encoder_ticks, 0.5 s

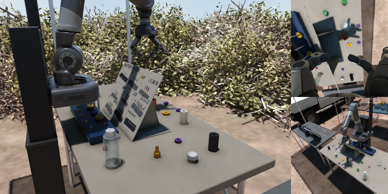R joints 13 6 32 111 -24 75 12, 483 131 334, 0 0 -100, 98 -21 0, 49, tips 0 -37 159, 30 125 157, 0 35 161, -30 125 157. Torso joints 853. Base. Camera -43 -1066 518, 38 87 -31, 91 -40 -2
2193,2116,2409,3315,1771,2901,2180,49,0,-37,159,30,125,157,0,35,161,-30,125,157,853,0,0,2048

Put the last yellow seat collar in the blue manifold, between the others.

2233,2203,2401,3327,1749,2796,1897,49,0,-38,159,30,125,157,0,35,161,-30,125,157,853,0,0,2048
